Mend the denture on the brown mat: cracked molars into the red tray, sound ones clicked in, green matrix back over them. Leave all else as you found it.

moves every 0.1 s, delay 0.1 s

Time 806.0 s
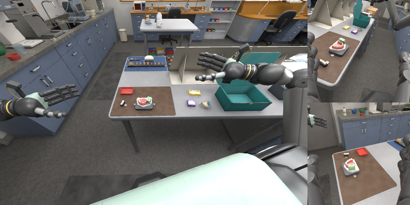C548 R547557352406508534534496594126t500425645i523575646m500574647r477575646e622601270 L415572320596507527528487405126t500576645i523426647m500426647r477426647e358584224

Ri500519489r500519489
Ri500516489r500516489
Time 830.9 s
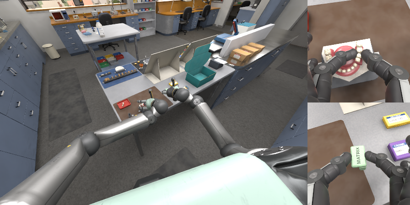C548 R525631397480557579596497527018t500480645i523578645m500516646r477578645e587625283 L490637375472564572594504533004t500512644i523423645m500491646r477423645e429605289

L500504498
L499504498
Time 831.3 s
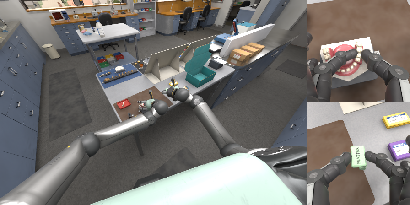C548 R525631397480557579596497527018t500480645i523578645m500516646r477578645e587625284 L490638375472564572594504533004t500512644i523423645m500491646r477423645e429606288

Lt500487494m500520490
L499504499t500485493m500523488
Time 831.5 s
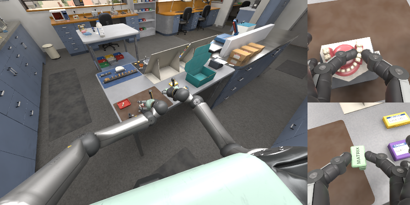C548 R525631397480557579596497527018t500480645i523578645m500516646r477578645e587625284 L490638375472564572594504533004t500512645i523422645m500491646r477422645e429606288

Lt500483491m500526485
Lt500481490m500529483
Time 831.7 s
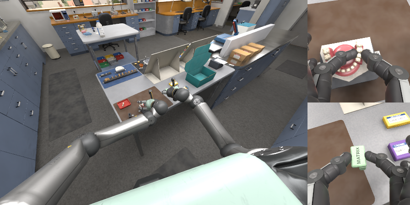C548 R525631397480557579596497527018t500480645i523578645m500516646r477578645e587625284 L490638375472564572594504533003t500512644i523422645m500491646r477422645e429606288

Lt500479489m500531481
L499501498501501499500
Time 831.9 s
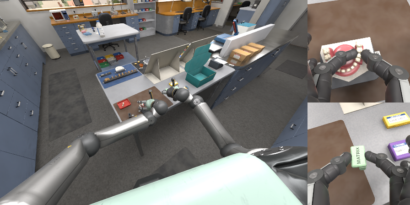C548 R525631397480557579596497527018t500480645i523578645m500516646r477578645e587625284 L490638375472564572594504533003t500512644i523422645m500491646r477422645e429606288

L499499498502501499500
hold
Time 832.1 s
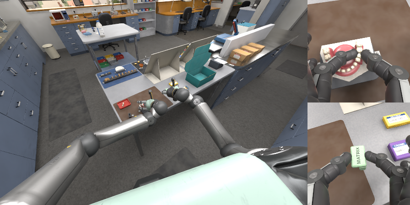C548 R525631397480558579596497527018t500480645i523578645m500516646r477578645e587625284 L490638375473563573595503532002t500512644i523422645m500492646r477422645e429606288

L499500499t500485493i500501500m500524487r500501500
L499502499t500491496i500502501m500515493r500502501
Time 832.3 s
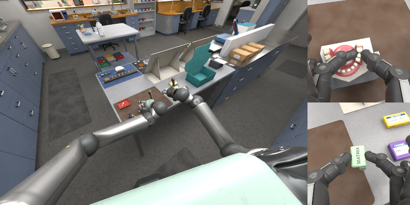C548 R525631397480557579596497527018t500480645i523578645m500516646r477578645e587625283 L490638375473563573595503532002t500512644i523422645m500492646r477422645e428606288

L500503498
L500504498m500515493
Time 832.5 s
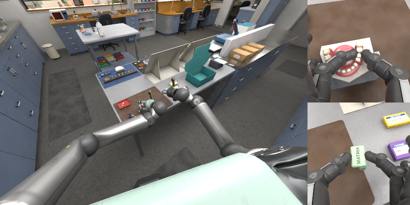C548 R525631397480557579596497527018t500480645i523578645m500516646r477578645e587625284 L490638375473563573595502532003t500512644i523423646m500491646r477423646e428606288

L499505499t500488495i500499500m500518491r500499500
L499505499500500500500t500486494i500499499m500521489r500499499
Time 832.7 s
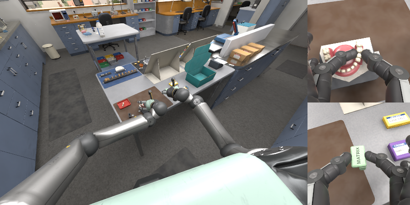C548 R525631397480557579596497527018t500480645i523578645m500516646r477578645e587625284 L490638375473563573595502532003t500512644i523424646m500491646r477424646e428606288

Lt500484492m500524487
Lt500482491m500526485
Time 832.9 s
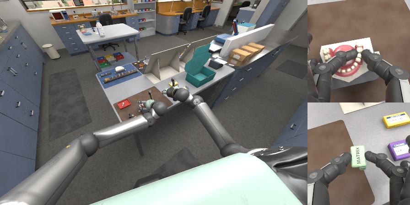C548 R525631397480557579596497527018t500480645i523578645m500516646r477578645e587625284 L490638375473562574595502532003t500512644i523423646m500492645r477423646e428606289

Lt500479489m500529483
L500504498m500530482
L500501498498503499500t500479489
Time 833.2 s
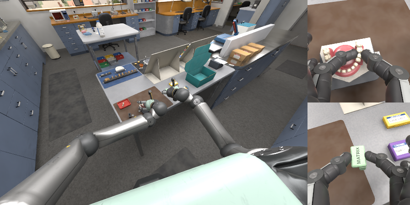C548 R525631397480557579596497527018t500480645i523578645m500516646r477578645e587625284 L490638375473562574595502532003t500512644i523423645m500492645r477423645e428606289

L499498497496506498500
L498498497497505499500
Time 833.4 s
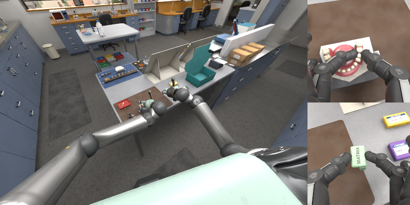C548 R525631397480558579596497527018t500480645i523578645m500516646r477578645e587625284 L490638375476564573595502530002t500512644i523423645m500492645r477423645e428606287

L498500498t500481491m500527485
L499502499t500487495i500501501m500519491r500501501
